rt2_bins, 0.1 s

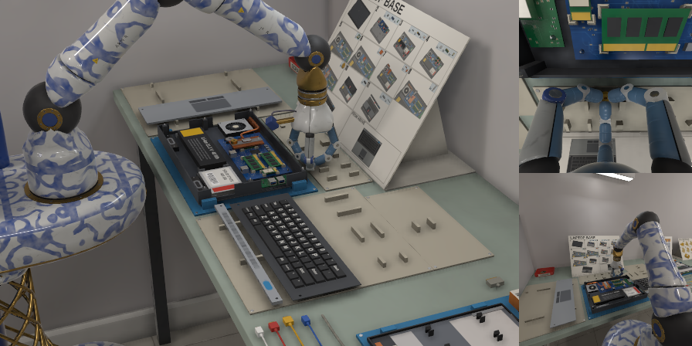R 569 -103 -7, 0 0 -100, 51 86 0, 9, tips 0 -13 132, 11 6 133, -11 6 133. Base. Camera -70 -1615 832, 29 84 -46, 94 -34 -3

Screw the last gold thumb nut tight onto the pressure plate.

0 128 128 128 128 128 128 255 128 128 128 128 128 128 128 128 128 128 128 128
